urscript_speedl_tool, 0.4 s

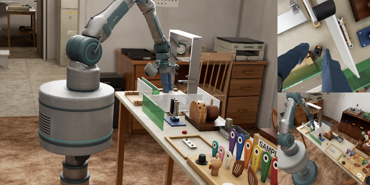R 192 553 2088, 17 98 -8, -40 0 -92, 40. Base. Camera 658, 2 26 96, 100 -7 0

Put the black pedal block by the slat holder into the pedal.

speedl(in_tool([0.002, -0.001, 0.006, 0.00, 0.00, -0.01]), a=5)
rq_move(141)
set_base([0.000, 0.000, 0.000])
